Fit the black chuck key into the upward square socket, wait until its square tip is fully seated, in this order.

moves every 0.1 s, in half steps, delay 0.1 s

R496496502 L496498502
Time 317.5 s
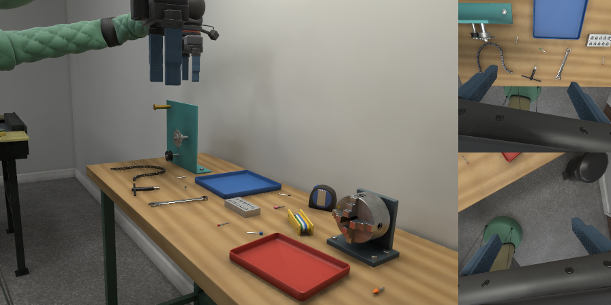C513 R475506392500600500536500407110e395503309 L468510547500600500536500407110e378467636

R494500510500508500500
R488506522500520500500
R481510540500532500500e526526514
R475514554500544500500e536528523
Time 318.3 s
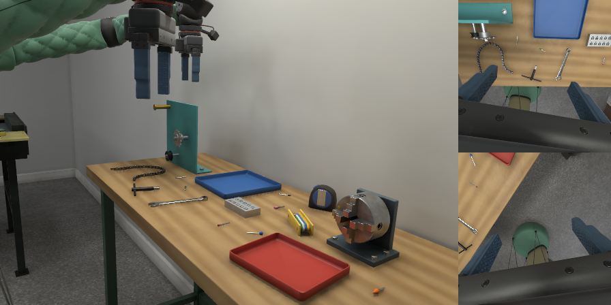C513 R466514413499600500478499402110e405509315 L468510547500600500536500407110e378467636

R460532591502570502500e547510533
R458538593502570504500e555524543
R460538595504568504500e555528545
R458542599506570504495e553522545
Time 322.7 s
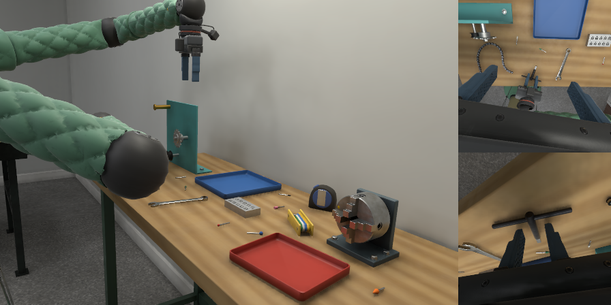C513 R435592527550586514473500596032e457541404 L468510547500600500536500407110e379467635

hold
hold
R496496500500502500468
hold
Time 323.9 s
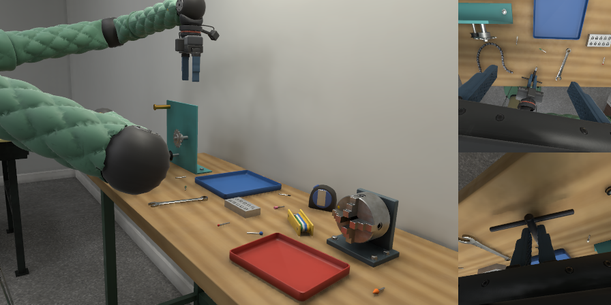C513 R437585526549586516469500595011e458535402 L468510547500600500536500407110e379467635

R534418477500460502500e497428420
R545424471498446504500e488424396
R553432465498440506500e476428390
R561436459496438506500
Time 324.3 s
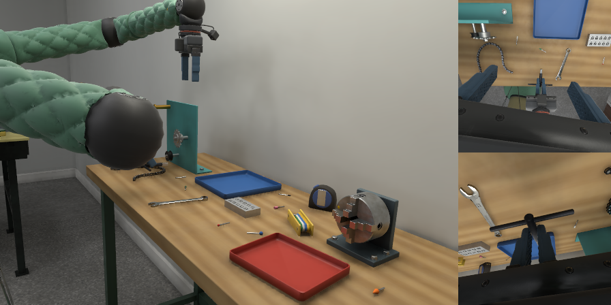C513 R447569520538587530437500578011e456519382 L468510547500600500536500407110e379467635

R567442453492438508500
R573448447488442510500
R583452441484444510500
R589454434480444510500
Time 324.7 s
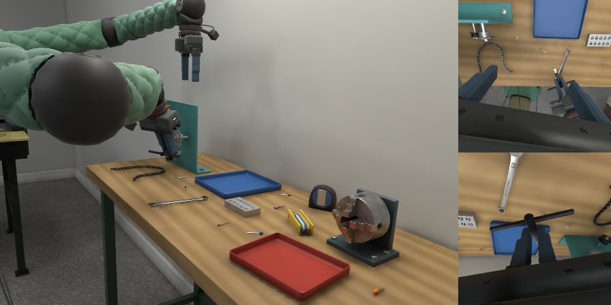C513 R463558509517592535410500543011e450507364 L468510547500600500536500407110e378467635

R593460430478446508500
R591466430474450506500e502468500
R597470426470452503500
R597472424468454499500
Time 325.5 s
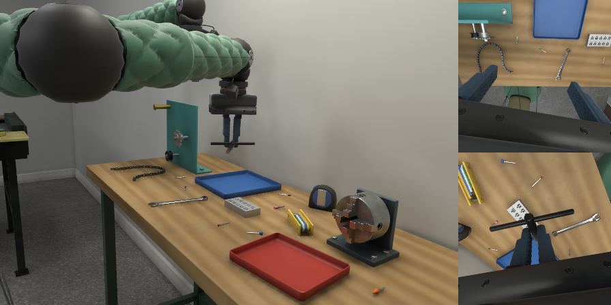C513 R507547476501600496403500475011e450494365 L468510547500600500536500407110e378467635

R605486422458464483500
R607488424458464479500
R609492422456466475500
R611492422454466471500
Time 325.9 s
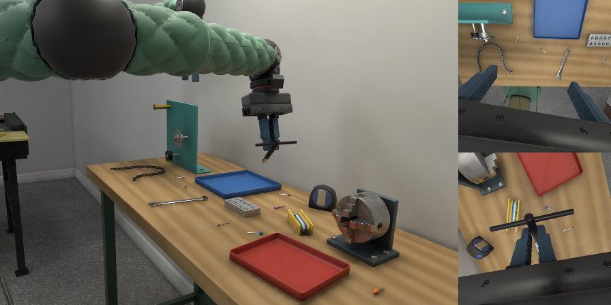C513 R531546459518593469413500450011e452488369 L468510547500600500536500407110e378467635

R611492426455468469500
R607494430457470467500e512488526
R595494440463474465500
R583494447467476467500
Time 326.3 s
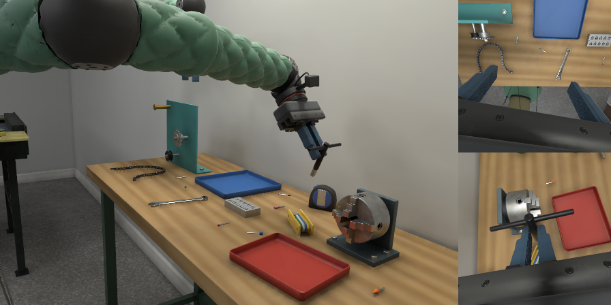C513 R555545444546574450426500432011e453485371 L468510547500600500536500407110e378467636

R565496459472480472500
R553494469476484476500
R536496481482488480500
R524496490488492484500
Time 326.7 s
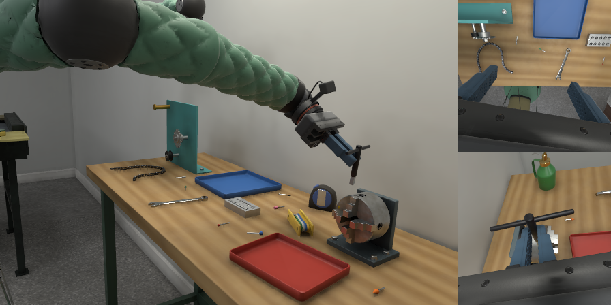C513 R568545436563556446435500424011e452485370 L468510547500600500536500407110e378467636

R510496496
hold
R498496502
hold
R496496502500498500500
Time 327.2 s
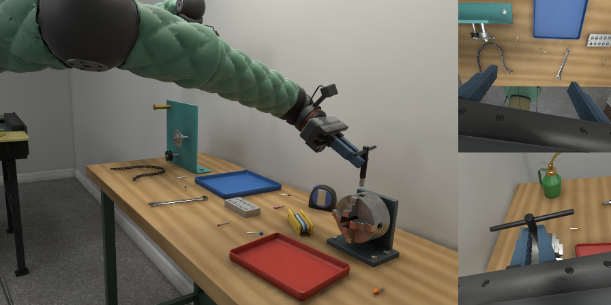C513 R569546435566552446436501423011e453486370 L468510547500600500536500407110e378467636

R496498500500496500500
R498500498498492498500
R498504500498488498500
R498506500498486500500
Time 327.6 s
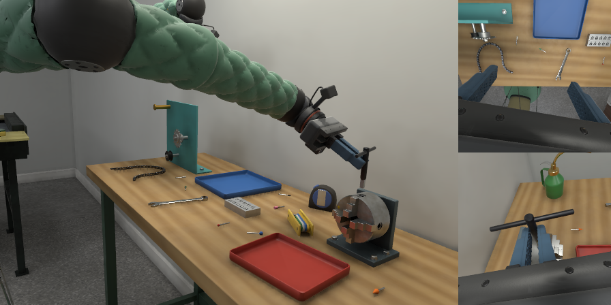C513 R570547435569551449441500419011e451486368 L468510547500600500536500407110e378467636

R498508500500490500500
R498508500
R496506500
R496502502
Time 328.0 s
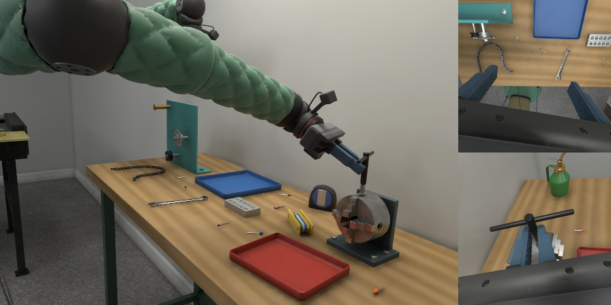C513 R570549435571551452444500417011e451487366 L468510547500600500536500407110e378467636

R498500502
hold
hold
R496494500
hold
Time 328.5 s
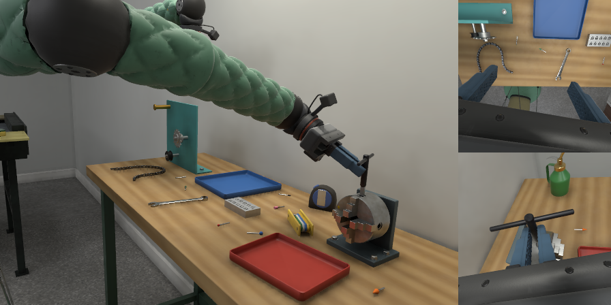C513 R570550435571551452444500417011e451488366 L468510547500600500536500407110e378467636

hold
R496494502
hold
R496494502
R496494502
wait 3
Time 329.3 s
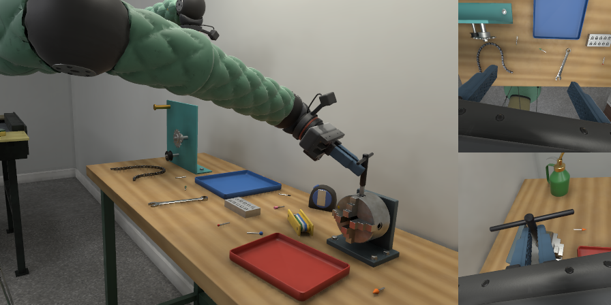C513 R570549435571551452444500417011e451487366 L468510547500600500536500407110e378467636

R496498500
R496500500
R496502502
R498504502
R498504502
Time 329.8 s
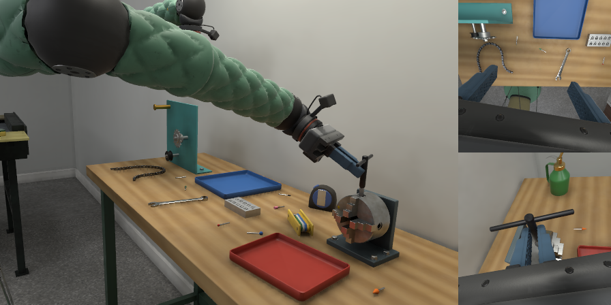C513 R570551435571551452444500417011e451488367 L468510547500600500536500407110e378467636

R496506502
R496506500
R496506500
R498504500
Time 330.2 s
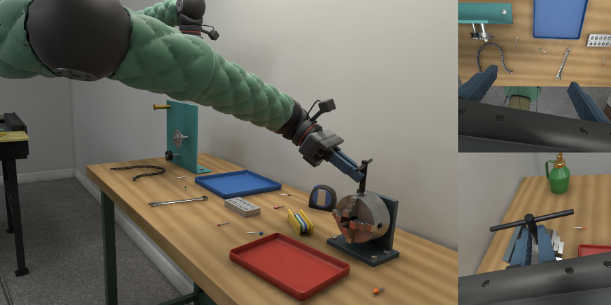C513 R569553435571551452444500417011e451489367 L468510547500600500536500407110e378467636

R498502502
R496502502
hold
hold
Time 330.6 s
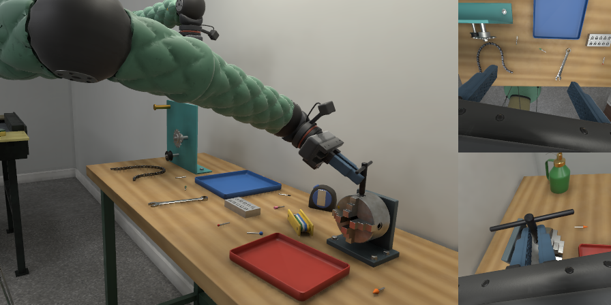C513 R570554435572551452444500417011e451489367 L468510547500600500536500407110e378467636

R498496502500500500500
hold
hold
hold
R496494502500500500500
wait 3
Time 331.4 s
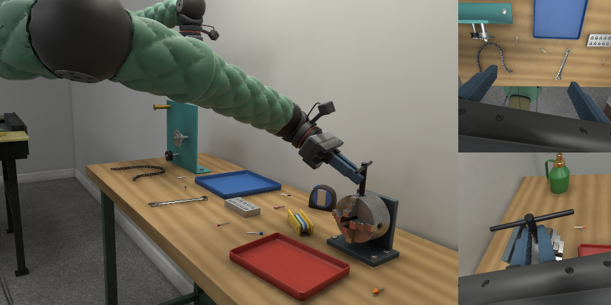C513 R570554435571551452444500417011e451489367 L468510547500600500536500407110e378467636

R496494502500500500519
hold
hold
hold
R498496500500500500508
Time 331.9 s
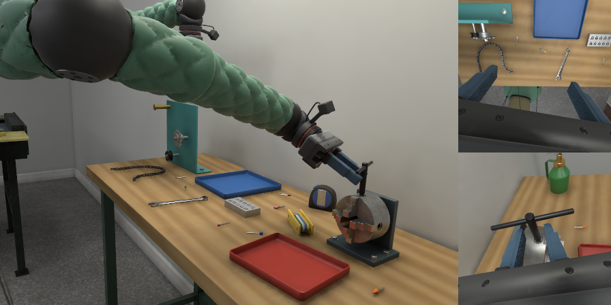C513 R569554435571551452444500417030e451489367 L468510547500600500536500407110e378467636

R490494504
R480488512500498500516
R466472521
R455458529500500500506
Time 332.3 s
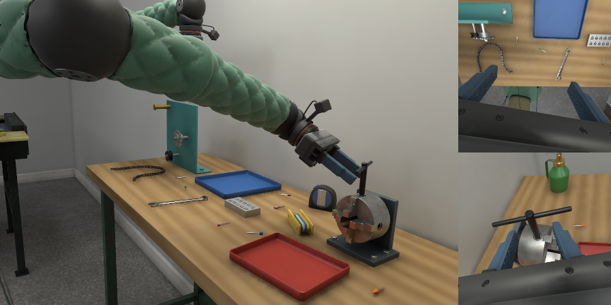C513 R566552437572551452445500417054e451488366 L468510547500600500536500407110e378467636

R451444533
R455440531
R462442525
R470448519
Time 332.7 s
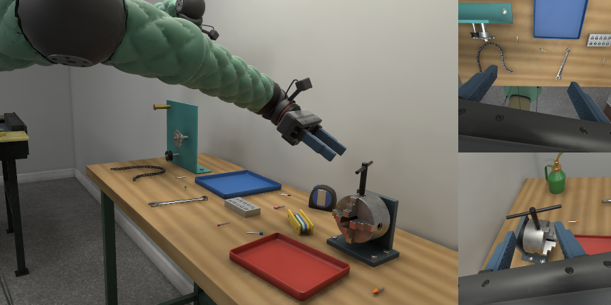C513 R556540443572551452445500417060e449484365 L468510547500600500536500407110e378467636

R480458514
R486466508
R490478506
hold
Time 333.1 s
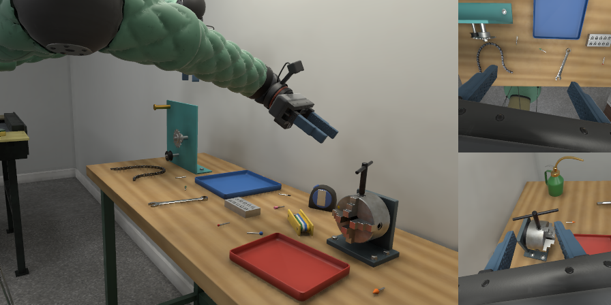C513 R554533445571551452445500417060e449481364 L468510547500600500536500407110e378467635

hold
hold
hold
hold
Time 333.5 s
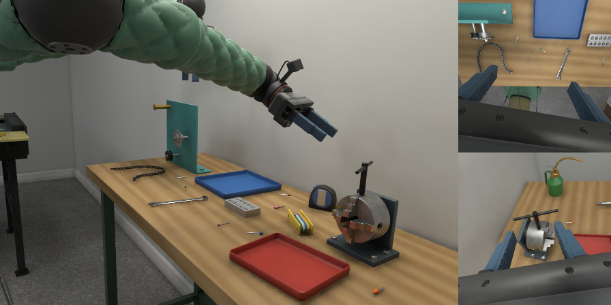C513 R554533445571551452444500417060e449481365 L468510547500600500536500407110e378467636

hold
hold
hold
hold
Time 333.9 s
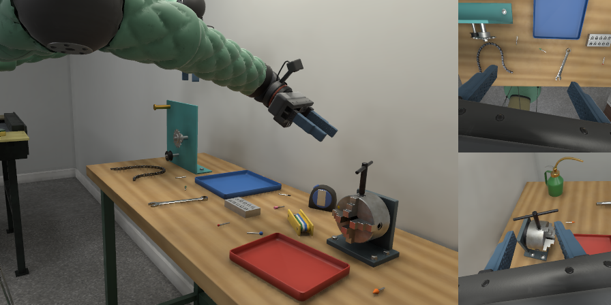C513 R553533445571551452444500417060e449481365 L468510547500600500536500407110e378467636

hold
hold
hold
hold
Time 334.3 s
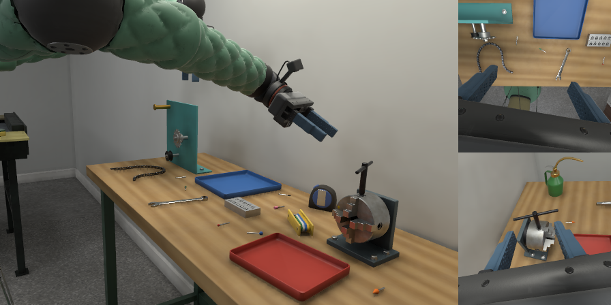C513 R553533445571551452444500417060e449481365 L468510547500600500536500407110e378467636

hold
hold
hold
hold
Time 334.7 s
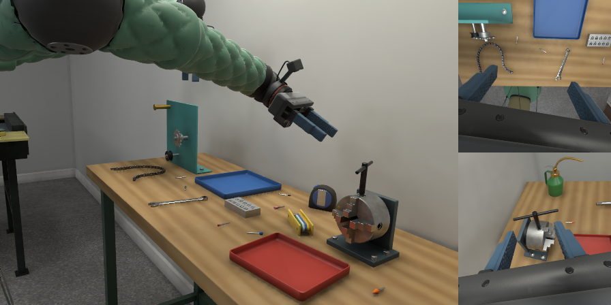C513 R553533445571551452444500417060e449481365 L468510547500600500536500407110e378467636

done
